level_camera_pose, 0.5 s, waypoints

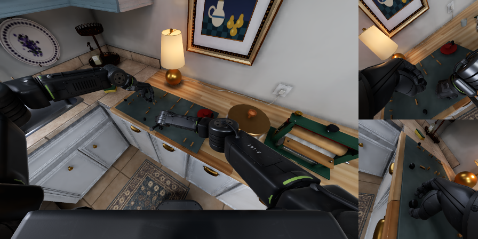R -131 637 449, 0 100 0, -47 0 88, 34, tips 13 16 104, 20 63 105, 5 63 105, -8 34 56, -17 33 50. L -158 420 471, 15 99 -9, -54 0 -84, 10, tips 12 -27 104, 21 -52 106, 5 -49 105, -9 -36 47, -18 -35 43. Base. Head 0 52. Camera 663, -1 78 62, 100 1 0
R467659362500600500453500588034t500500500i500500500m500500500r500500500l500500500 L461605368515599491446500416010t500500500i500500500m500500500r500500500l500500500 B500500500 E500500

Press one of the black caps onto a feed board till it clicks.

R467660362500600500453500588031t500502500i500497500m500497500r500500501 L460606367515599492449500414000t503484495i497513495m500505498l501501501
